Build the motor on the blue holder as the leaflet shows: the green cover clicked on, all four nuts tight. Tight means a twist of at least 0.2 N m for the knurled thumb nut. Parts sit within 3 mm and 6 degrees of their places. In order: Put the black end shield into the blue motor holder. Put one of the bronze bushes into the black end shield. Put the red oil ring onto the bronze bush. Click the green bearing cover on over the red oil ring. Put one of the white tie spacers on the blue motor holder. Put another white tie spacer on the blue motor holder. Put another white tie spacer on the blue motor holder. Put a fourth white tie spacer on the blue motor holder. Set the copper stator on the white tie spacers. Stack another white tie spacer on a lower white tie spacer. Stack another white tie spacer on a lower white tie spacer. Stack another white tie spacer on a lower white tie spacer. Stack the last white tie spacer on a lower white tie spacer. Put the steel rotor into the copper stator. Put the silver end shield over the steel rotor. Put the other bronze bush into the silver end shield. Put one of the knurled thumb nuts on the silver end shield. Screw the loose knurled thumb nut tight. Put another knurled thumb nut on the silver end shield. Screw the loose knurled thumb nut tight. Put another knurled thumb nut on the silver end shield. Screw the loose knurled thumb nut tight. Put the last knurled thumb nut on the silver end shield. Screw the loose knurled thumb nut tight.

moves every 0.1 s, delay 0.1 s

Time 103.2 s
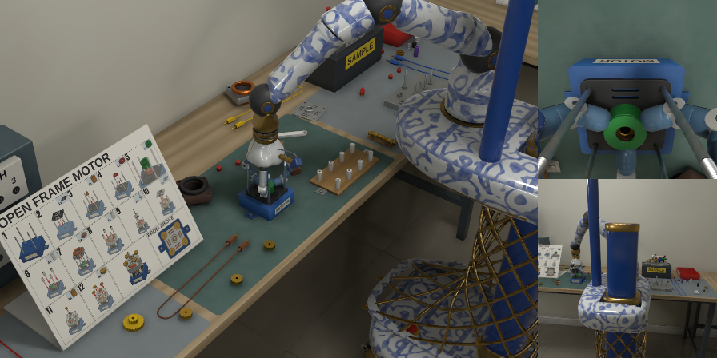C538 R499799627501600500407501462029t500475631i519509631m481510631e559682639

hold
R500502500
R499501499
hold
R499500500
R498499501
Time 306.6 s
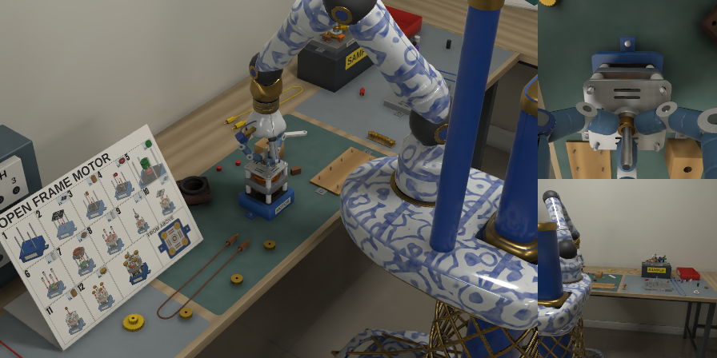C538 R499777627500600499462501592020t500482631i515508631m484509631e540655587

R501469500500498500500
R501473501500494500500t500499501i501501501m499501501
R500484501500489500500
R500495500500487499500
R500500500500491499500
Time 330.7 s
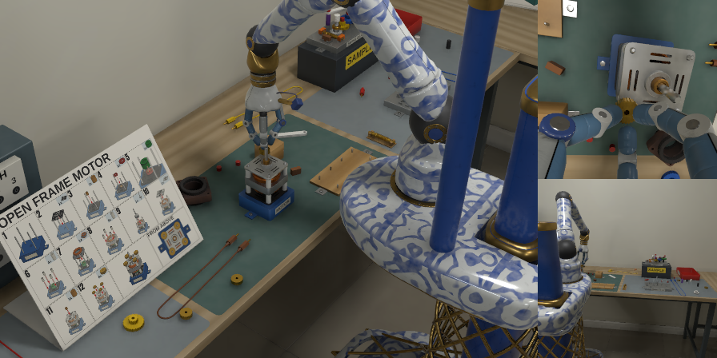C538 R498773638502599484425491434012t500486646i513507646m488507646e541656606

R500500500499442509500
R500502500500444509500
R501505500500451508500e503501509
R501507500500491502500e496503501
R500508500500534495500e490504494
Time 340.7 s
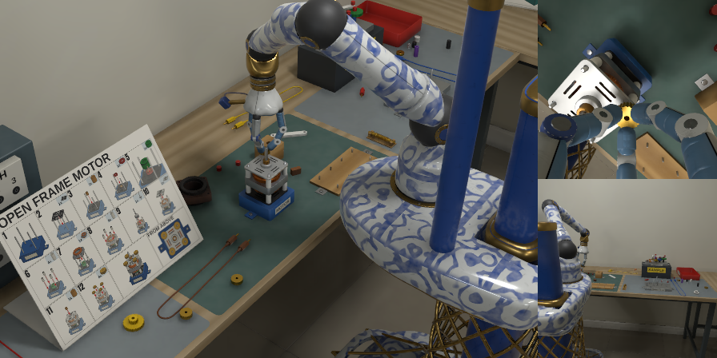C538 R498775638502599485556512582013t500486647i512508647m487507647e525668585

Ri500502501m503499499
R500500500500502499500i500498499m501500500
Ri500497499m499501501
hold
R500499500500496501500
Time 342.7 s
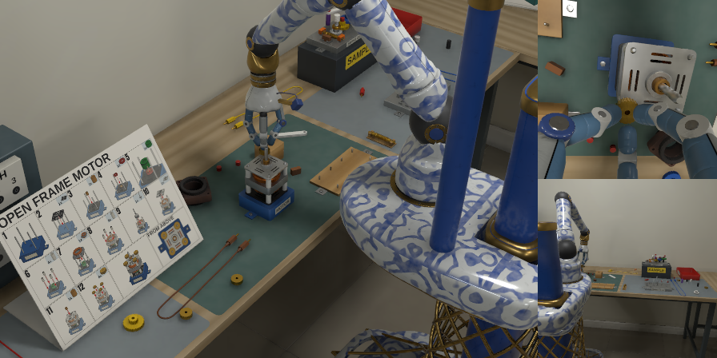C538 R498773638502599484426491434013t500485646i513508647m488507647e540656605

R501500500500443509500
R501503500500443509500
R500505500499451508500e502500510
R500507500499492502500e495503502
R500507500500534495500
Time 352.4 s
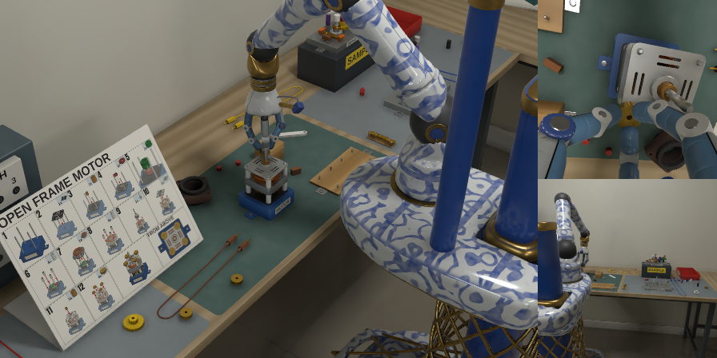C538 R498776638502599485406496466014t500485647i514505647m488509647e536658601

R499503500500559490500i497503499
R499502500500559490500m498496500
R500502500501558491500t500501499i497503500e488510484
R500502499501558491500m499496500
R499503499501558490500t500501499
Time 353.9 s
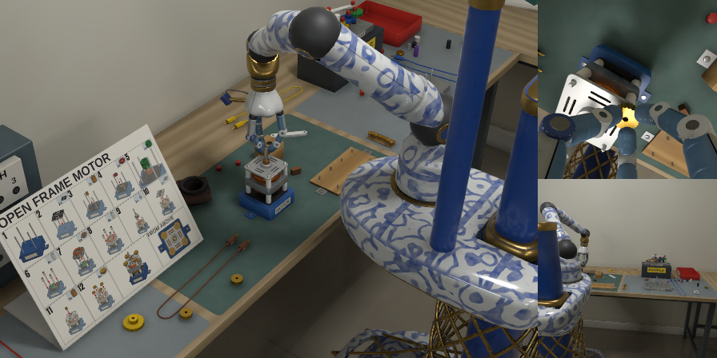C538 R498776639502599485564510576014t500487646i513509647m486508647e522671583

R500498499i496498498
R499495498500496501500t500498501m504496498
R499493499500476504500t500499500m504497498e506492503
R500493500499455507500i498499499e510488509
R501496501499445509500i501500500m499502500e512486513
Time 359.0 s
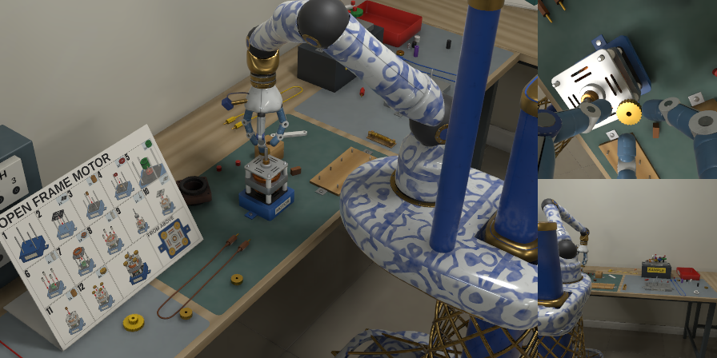C538 R498773638502599485495515599032t500476646i521512646m480511646e528665588

R500499500500452508500e508492511
R500499500500453508500
R501500500500454507500
R500500501500453507500
R500500500502453507500
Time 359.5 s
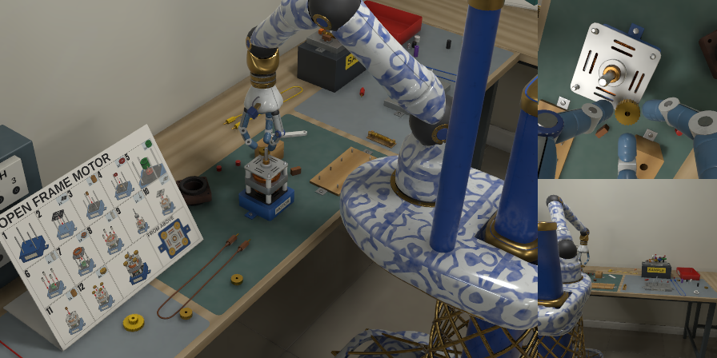C538 R498773638502599485418510556031t500477647i520512647m480512646e533660594

R501499499505453507500e511491501
R501499497509453505500
R501501497511456504500
R500506498508473503500
R500510500503491501500
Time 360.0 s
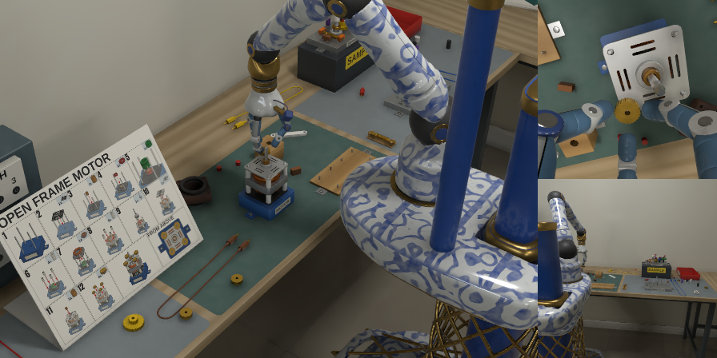C538 R498773638500600499403500475031t500477647i520512647m480512646e539655593

R500511500
R500509500
R500505500
R500502500500500500500
R500500500
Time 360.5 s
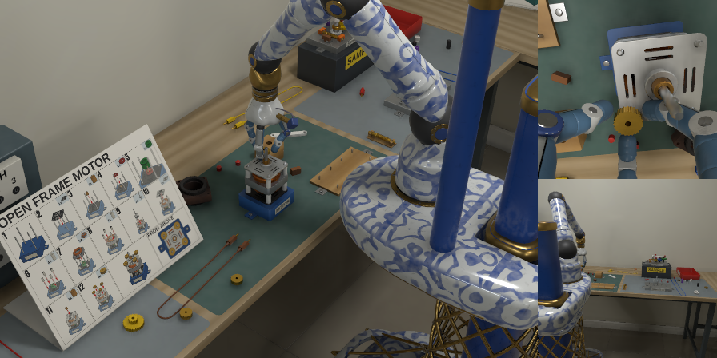C538 R498778638500600500404500472031t500477647i520512647m480512646e537657594

hold
Rt500503500i498498500m502499500
R500498500t500505500i496497500m504498500
R500497500t500505500
Rt500505500i496498500m504498500
R500500500t500505500i496498500m504498500
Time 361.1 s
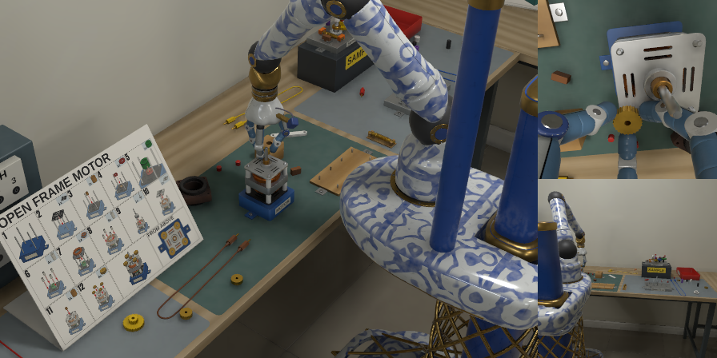C538 R498777638500600500404500472023t500481647i517510647m483510647e537657594

Rt500500499i498499500m500499500
R500500500500502500500t500509495i489494494m510494494
R500501500500509500500t500517491i479488487m521488487
R500500500500518500500t500524487i472484480m528484480
R500500500500522500500
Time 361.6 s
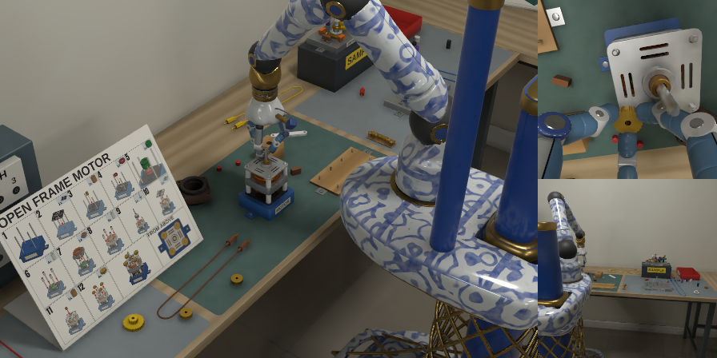C538 R498777638500600500401500486017t500484646i516508646m486509645e537657593

R500500499500522500500t500517491i478489486m519488488e495504491
R499499499500522500500i476489486m519487488
R499499499500522500500t500520489i473488482m521485485
R499500499500523500500t500522488i470486480m524484483
R499500499500523500500
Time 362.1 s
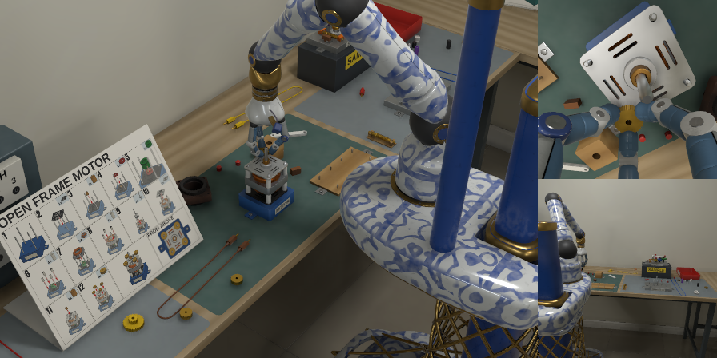C538 R499778638500600500404500528017t500484646i516507646m487509645e534659589

R499499499499523500500i470487480m523484483
R499499499499522500500
R499500499500522500500e495505490
R499500499500523500500
R498499499500523500500i469488480m522482483
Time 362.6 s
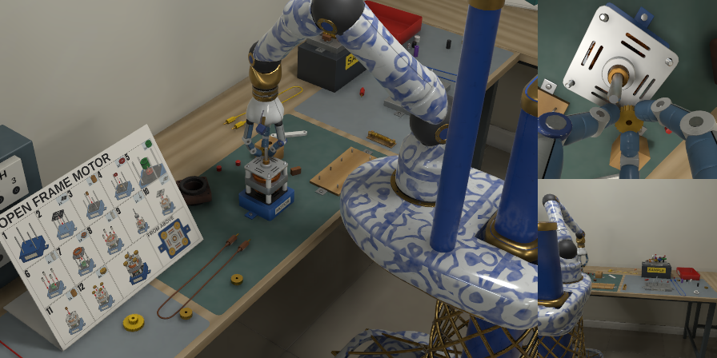C538 R499778638500600500424500565017t500484646i517506646m488511645e532661586

R498500499500522500500i469490480m521480483
R500500500500523500500t500516492i477497488m516481488
R500499500500521500500i477499488m515480488
R500499501500513500500t501518490i474498486m517477485
Rt501521488i471498483m519474482
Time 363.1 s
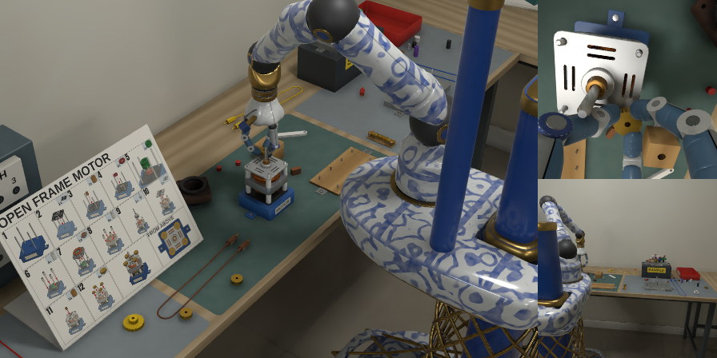C538 R498778638500600500452500588017t500484646i516502645m488513646e530663583

Ri469498482m520473481
Rt501522488m519473481
Rt501517491i476495486m518480485
R500499500500496500500t500506498i492499497m506493497
R500498500500491500500t500499500i501500500m500501500
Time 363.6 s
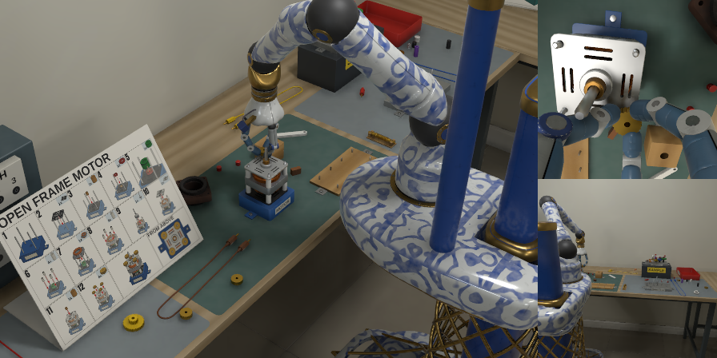C538 R498778638500600500451500587017t500484646i516502645m488513646e530663583

R500498500500489501500t500499500i501501500m499501500
R500498501500489501500t500499499i501501499m499501499e502498501
R500498501500489500500t500498499i501501499m499501499
R500499500500489500500t500497500i503502500m497501500
R501499500500492500500t500497499
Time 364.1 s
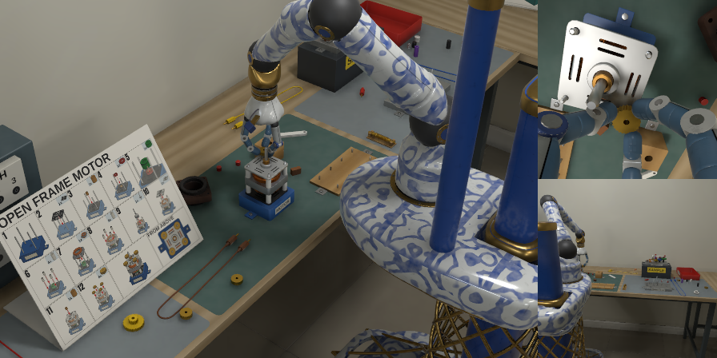C538 R498777638500600500433500575024t500480646i518504645m485515646e532661584

R501499500500492500500t500498500i502503501
R500500500500478500500i501504501m497498501
R500500500500462500500t500499501i500505501
R500500500500455500500i500504501m497498501
R500500500501453500500i500503500e507494512
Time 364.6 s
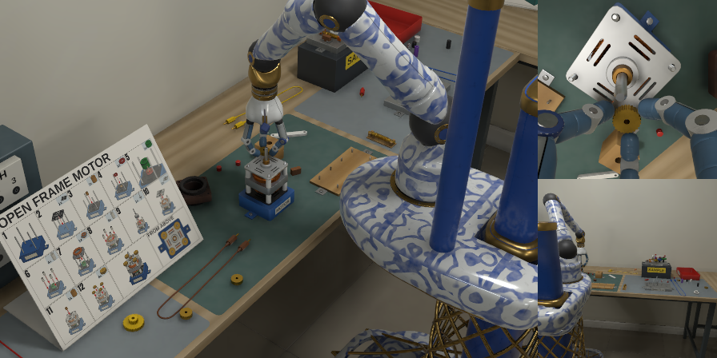C538 R498777638500600500405500532029t500477646i520510646m481513647e535659589

R500499500501453500500t500499500m499499500
R501499500500456500500
R501499501500473500500
R500500501500491500500m499500500
hold
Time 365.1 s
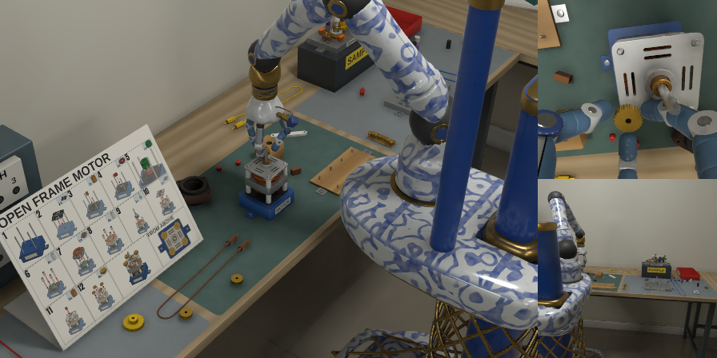C538 R498777638500600500404500472030t500476647i520511646m480512647e538656594

hold
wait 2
R500501500t500505500i496498501m505497500
hold
R500501500t500505500i496498500m505497500
R500501500t500505500i495497500m505497500
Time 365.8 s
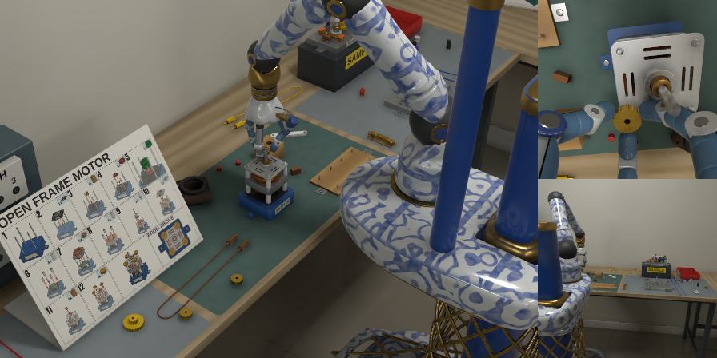C538 R498777638500600500404500472023t500480647i517510647m483510647e537657594

R500501500t500503499i495497498m505497498
R500501500500502500500t500509496i487493493m513493493
R500501500500510500500t500515492i479488487m520488487
R500500500500518500500t500519489i475486483m524486483e496503493
R500500499500521500500t500515492i479489487m519489488
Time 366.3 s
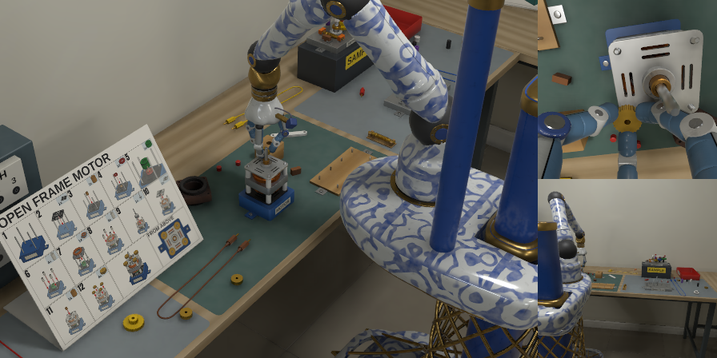C538 R498777638500600500402500482018t500483646i516508647m486509646e536657593

R500500499500522500500t500516492i477490486m519487488
R500500499500523500500t500518490i474490483m520485485
R500500499500523500500t500521488i471490481m522482483
R500499500499522500500t500515493i478496489m515484489e495504492
R500499500499522500500t500514493i478498489m514482488
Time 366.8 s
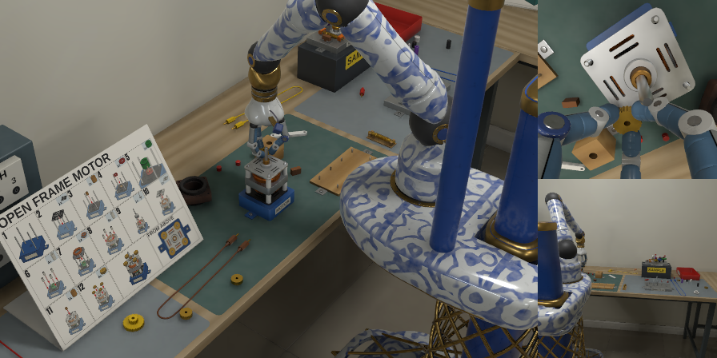C538 R498778638500600500403500524017t500484645i516503645m489512646e534659589

R499499500500522500500t500516492i474497487m516479486
R500499500500522500500t500519490i471497485m518476484
R500499500500523500500t500521488i469497482m520474481
R500499500500522500500i469498482
R500499500500516500500i469499482m519472480
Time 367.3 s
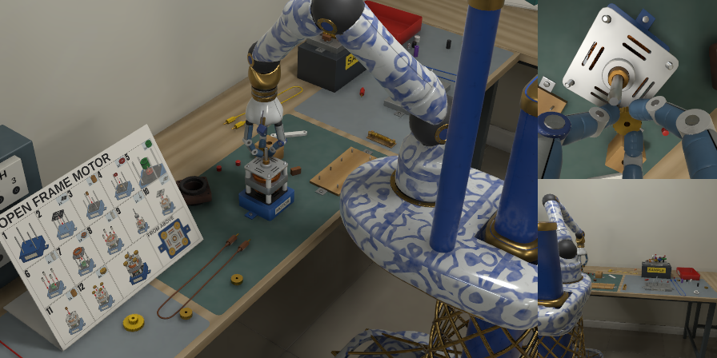C538 R498778638500600500419500558017t500484645i516501645m489513645e533661586

R500499501500511500500i468500482
R500499501500509500500i468501482m518471480
R500499500500508500500
R500499500500508500500t501521488i468502483m517469480
R500499501500508500500
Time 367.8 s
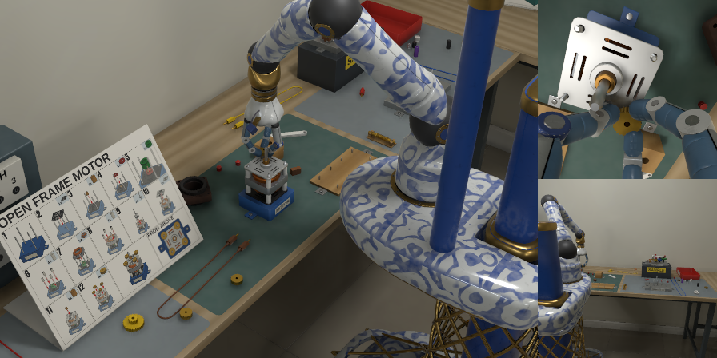C538 R498778638500600500434500575017t500484645i515502645m489513645e531662584

R500500500500498500500t501521488i467504482m517468479
hold
hold
Rt501521488i468504483m518468479
hold
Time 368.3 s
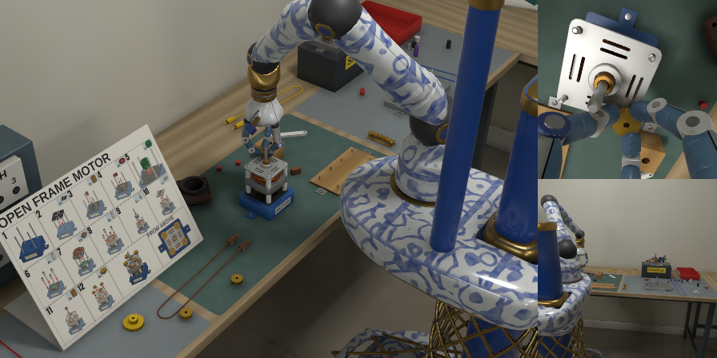C538 R498778637500600500433500575016t500484645i514503645m487512646e532662585

Rt501513494i479501491m513479489
R501499501t500502499i497500499m503496499
Rt500499500i501500500m500501500
R501498500t500499500i501501500m499501500
Rt500499499i500502499m498500499
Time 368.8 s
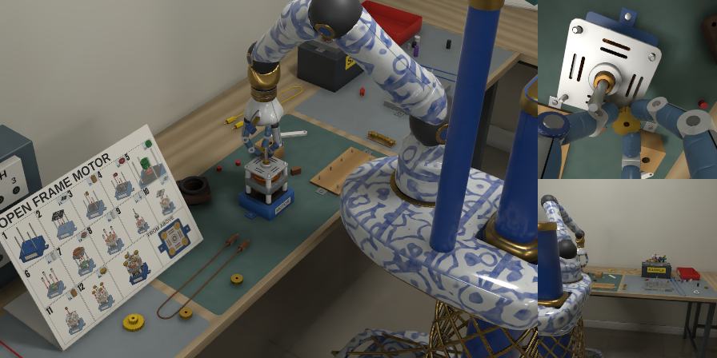C538 R498777638500600500434500575020t500482646i517503646m486514646e532661585

R500498500t500498499i500502499m498500499
R500493500t500497500i501502500m497500500
R500480500t500499500i501502499
R500467498500499500500t500499500i502503500m498500500
R500458495500498500500t500498501i502504501m498499500e523484491
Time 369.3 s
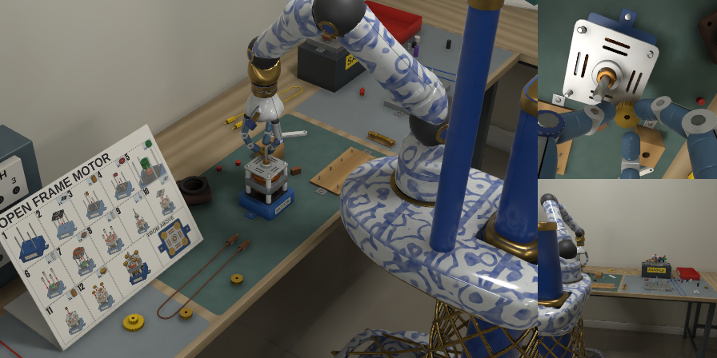C538 R498771638500600500434500575025t500479645i518506645m483514646e537657583

R498460486500497500500i502504501m497499500
R495471469500494499500t500498501i501504501
R493484456500492499500m498499501
R491493450499491499500
R490499450499492499500m500499500e512498482
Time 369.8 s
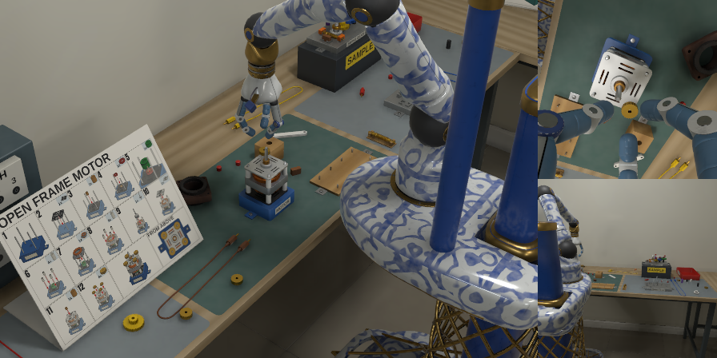C538 R496756625500600501428499569030t500477646i520511646m480513646e548651577

R491503450499492500500e509500481
R491505450499492500500
R492508451500492500500
R491511451500491500500
R491514452499491500500
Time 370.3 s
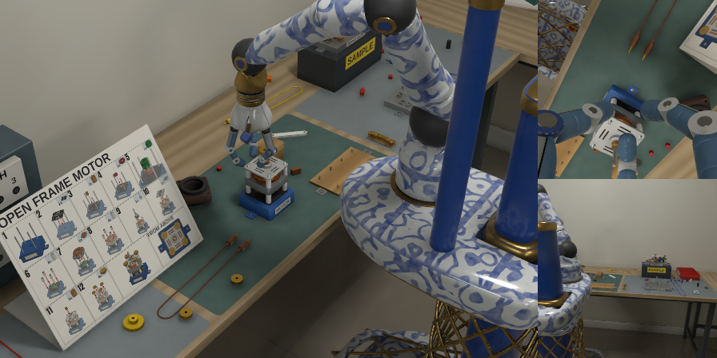C538 R490758595500600501417500555030t500477646i520511646m480512646e553652565

R491517454499492500500
R491520456499492500500
R492524457499492501500e491515479
R493529460499492501500
R494534465499491501500
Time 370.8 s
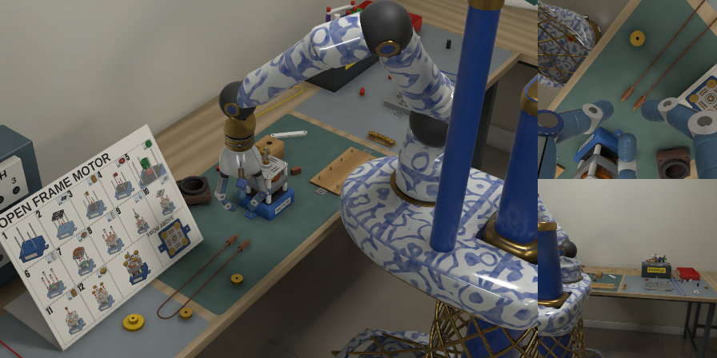C538 R486770570501600501409500542030t500477646i520511646m480512646e549659554

R494539473499491501500
R495543480499492501500
R497542489499494501500
R499533496499496501500
R500517500
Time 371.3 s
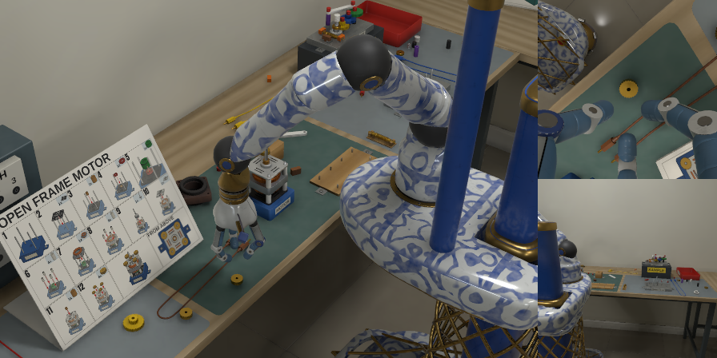C538 R484792558501600500404500528030t500477646i520511646m480512646e539670548

Re499503497
R500499501500500500500
hold
hold
R499516501t500496500i503502500m497502500
